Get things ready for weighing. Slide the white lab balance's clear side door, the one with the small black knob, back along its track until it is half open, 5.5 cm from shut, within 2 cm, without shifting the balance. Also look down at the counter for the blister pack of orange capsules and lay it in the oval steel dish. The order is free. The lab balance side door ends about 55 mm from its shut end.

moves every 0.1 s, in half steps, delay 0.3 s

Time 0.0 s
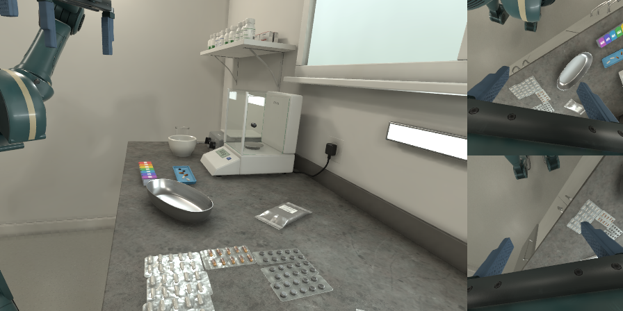C516 R427488328501600500546500589110e367461293 L425495400500600500546500589110e387469458

hold
L505502504501498498500
L514506513502496496490e511508510
L528512526505492494500e528520520
L545518541510486489489e537528526
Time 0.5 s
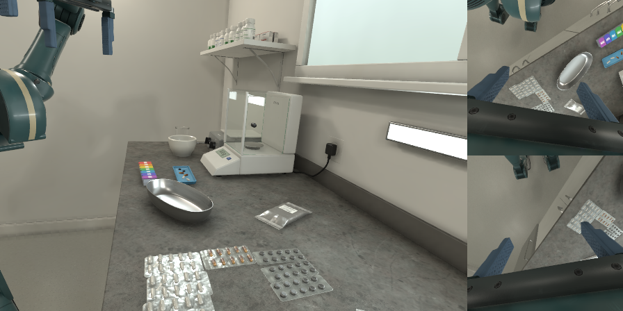C516 R427488328501600500546500589110e367461293 L425495400500600501546500589110e387469458

L563524555511480485500
L574528565513478482489
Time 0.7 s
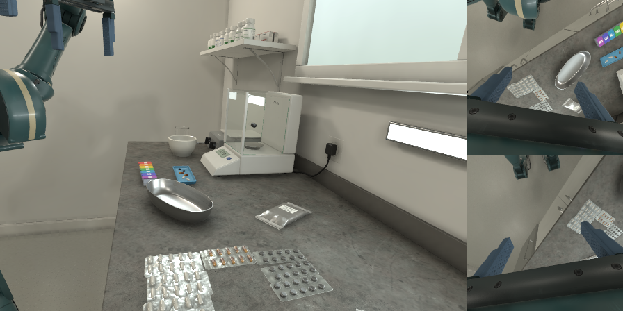C516 R427488328501600500546500589110e367461293 L427496402501600501544498590100e388469458

L579530572516476481500
L580530575516476479488e509520518
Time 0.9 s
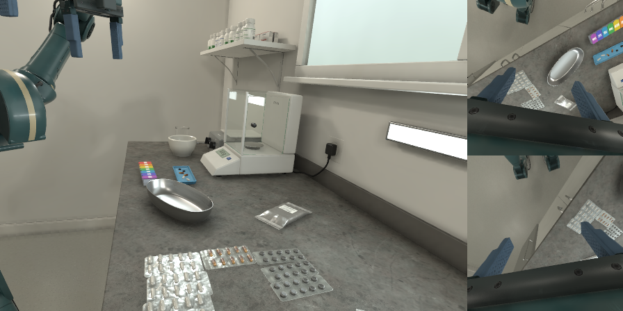C516 R427488328501600500546500589110e367461293 L431497405505600504541494591091e392472461

L580530575516476479500e506518516
L580530575516474479488e509518513
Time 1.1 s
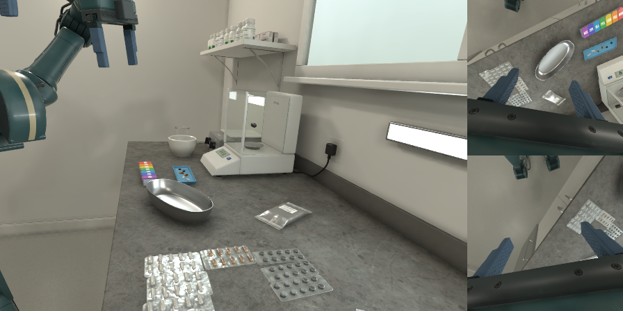C516 R427488328501600500546500589110e367461293 L439500412511599509532488594082e394475464

L580530575515474478500e512518512
L581530577516476479489
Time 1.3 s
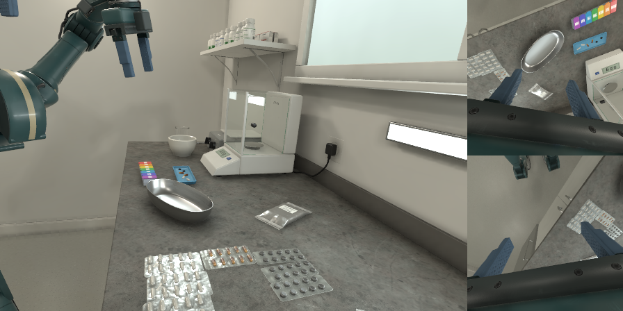C516 R427488328501600500546500589110e367461293 L449504422518597518520479596070e395478466

L579528576516476479500
L579528576517474477489
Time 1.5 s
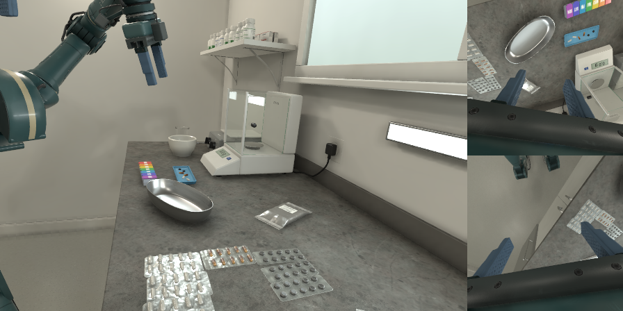C516 R427488328501600500546500589110e367461293 L458508429523594525509472596060e397480467

L579528576517474477500
L579528576516476479488
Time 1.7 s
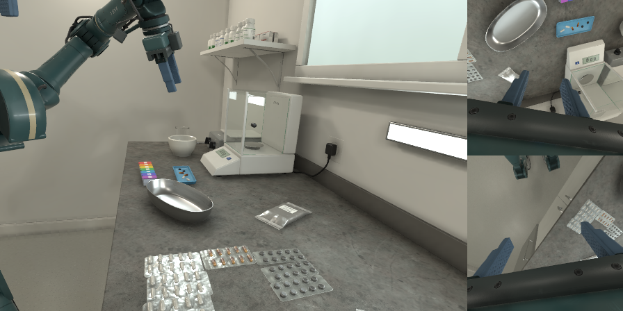C516 R427488328501600500546500589110e367461293 L467511437528591532499467594050e398482468

L577528576516476479500
L577528576516476479488
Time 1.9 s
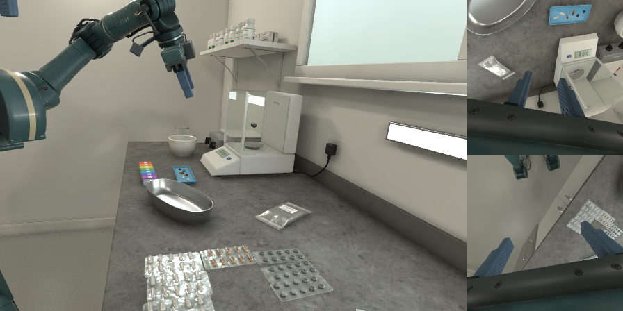C516 R427488328501600500546500589110e367461293 L473513443531587538490463593042e400483469

L578528574516476479500
L577528576515476476489
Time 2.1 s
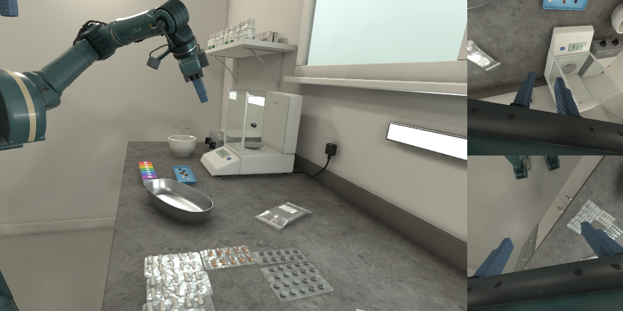C516 R427488328501600500546500589110e367461293 L484517453534581547476459588030e403484468

L576526575515476476500
L574526574516476479495
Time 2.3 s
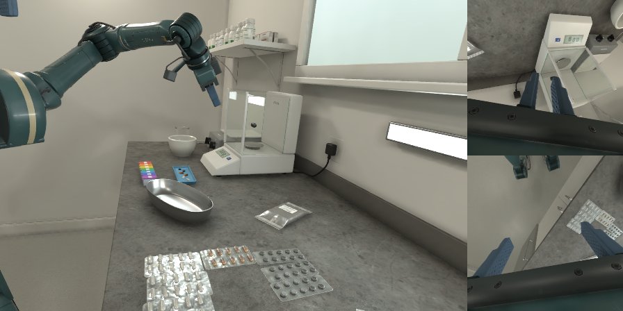C516 R427488328501600500546500589110e367461293 L492520461535576555465456583020e407484467

L570524568516478481500
L561522559513480482495
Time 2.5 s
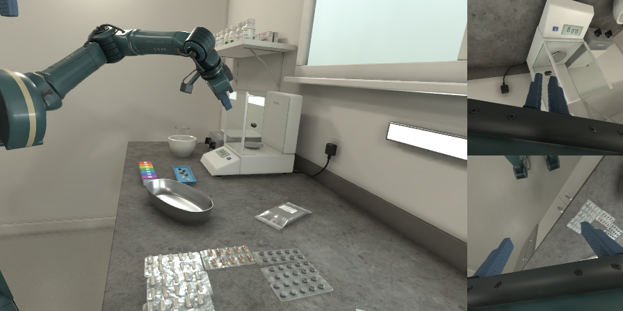C516 R427488328501600500546500589110e367461293 L501523469536570562454455577010e412485466

L545514545509486485500
L530508530507492490500
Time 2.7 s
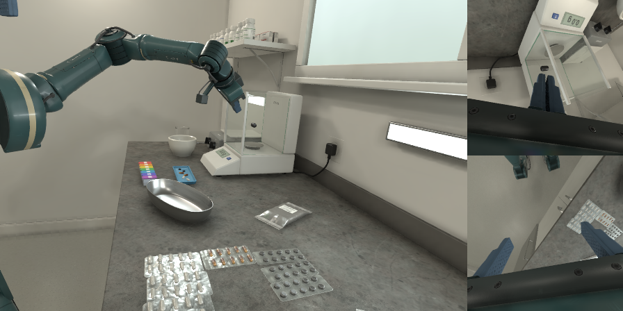C516 R427488328501600500546500589110e367461293 L507525474535565567446455571002e418486464

L517504515504496495500
hold
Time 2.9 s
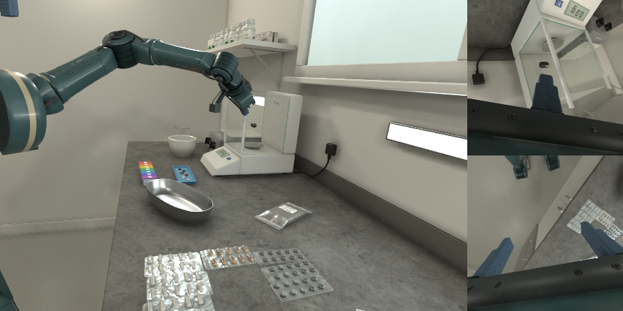C516 R427488328501600500546500589110e367461293 L513528481533560573438455565000e423488461

hold
hold
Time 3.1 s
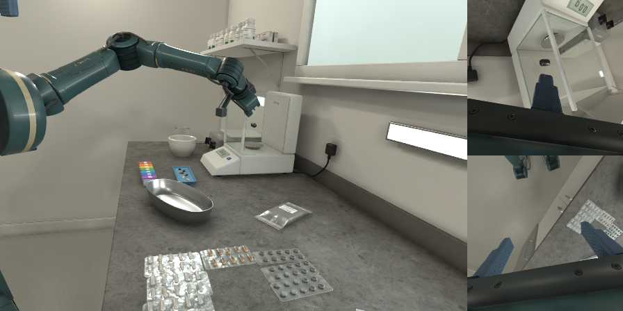C516 R427488328501600500546500589110e367461293 L517529485533556576434456561000e426489459

L499500502
L499510506
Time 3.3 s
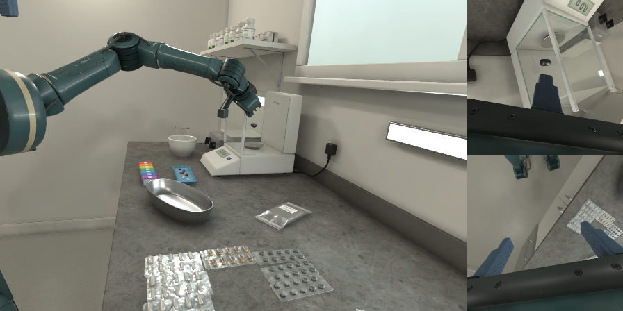C516 R427488328501600500546500589110e367461293 L518529485533556576434456561000e427489459

L497522512
L495540524
L495552535e495532524
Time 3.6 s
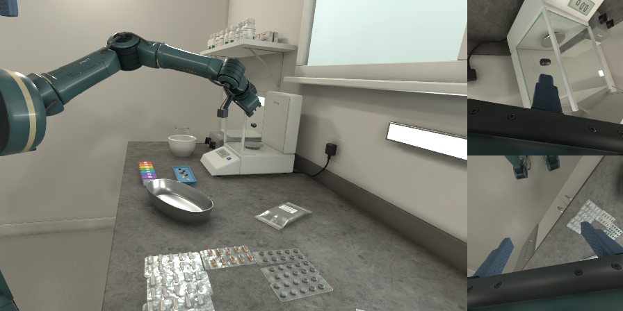C516 R427488328501600500546500589110e367461293 L518529485533556576434456561000e427489459

L499554539501500498500
L506546540
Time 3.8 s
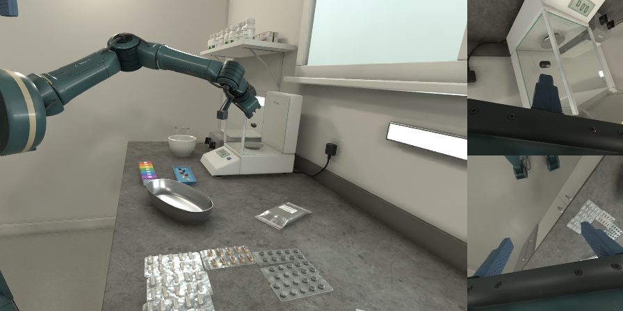C516 R427488328501600500546500589110e367461293 L518530486533556576434456561000e427490460

L514532535
L521520530
